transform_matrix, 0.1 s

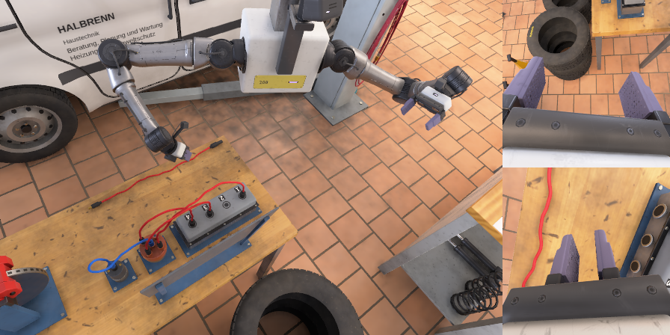R 287 -391 152, -16 49 -86, 53 78 34, 23. L 387 412 476, 45 -71 -55, -89 -36 -27, 94. Camera 1040 -337 1263, -52 16 -84, 12 99 11
right matrix: -0.833 0.531 -0.158 0.287 0.401 0.775 0.488 -0.391 0.382 0.343 -0.858 0.152; gripper: 0.023
left matrix: 0.007 -0.895 0.446 0.387 -0.610 -0.357 -0.707 0.412 0.792 -0.267 -0.549 0.476; gripper: 0.094

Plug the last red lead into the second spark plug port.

right matrix: -0.728 0.643 -0.238 0.256 0.452 0.712 0.537 -0.369 0.515 0.283 -0.809 0.146
left matrix: 0.007 -0.895 0.446 0.387 -0.611 -0.357 -0.707 0.412 0.792 -0.267 -0.549 0.476
